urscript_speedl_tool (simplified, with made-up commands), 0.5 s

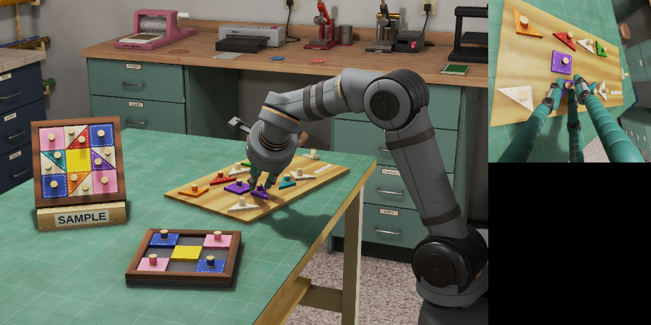R 25 593 1524, -14 72 68, -15 -69 71, 26. Camera 641, -1 34 94, 100 2 0

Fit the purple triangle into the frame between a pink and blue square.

speedl(in_tool([0.000, -0.001, 0.011, 0.00, 0.00, 0.00]), a=5)
rq_move(225)
